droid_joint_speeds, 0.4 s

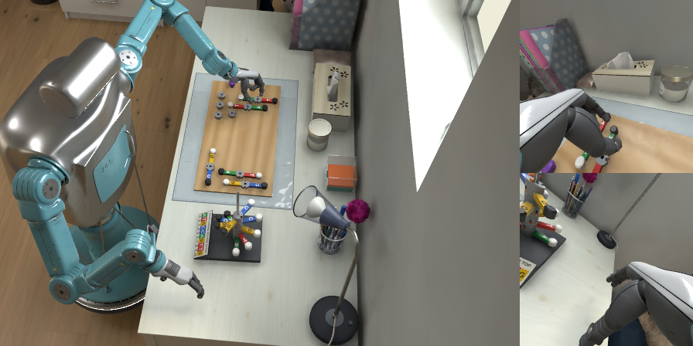R joints 29 27 -8 128 23 -103 22, 492 -263 118, 0 0 -100, 100 0 0, 96, tips 15 -12 123, 21 106 124, 4 106 125. L joints 74 102 -89 125 31 -53 124, 432 506 107, 38 -19 -90, -44 -90 0, 22, tips 15 -21 124, 15 -73 125, 7 -43 74. Torso joints 238. Base. Camera 877 -816 1630, -17 54 -82, 94 34 3

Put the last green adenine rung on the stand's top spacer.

[0.00, 0.00, 0.00, 0.00, 0.00, 0.00, 0.00, 0.00, 0.000, 0.000, 0.000, 0.000, 0.000, 0.000, 0.000, 0.000, 0.000, -0.12, 0.01, -0.23, -0.36, -0.25, 0.25, 0.37, 0.78, 0.000, 0.000, 0.000, 0.000, 0.000, 0.000, 0.000, 0.000, 0.000, 0.000, 0.000, 0.000, 0.000]
